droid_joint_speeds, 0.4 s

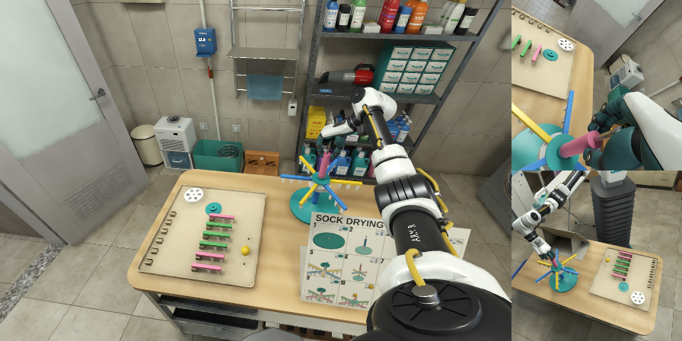R joints 42 53 58 69 -88 -53, 486 -584 294, -1 0 -100, 85 52 -1, 18, tips 15 29 124, 23 63 125, 6 61 125, -10 40 65, -21 39 59. Torso joints 440. Base. Head -30 42. Camera 65 -48 790, 64 -37 -67, -50 -87 0

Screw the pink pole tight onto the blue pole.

[-0.52, 0.18, 0.58, -0.06, 0.47, 0.99, 0.98, 0.002, 0.014, -0.005, 0.000, -0.010, -0.003, -0.002, -0.012, -0.004, 0.000, 0.000, -0.007, 0.002, 0.001, -0.007, 0.000, 0.000, 0.000, 0.000, 0.00, 0.00]
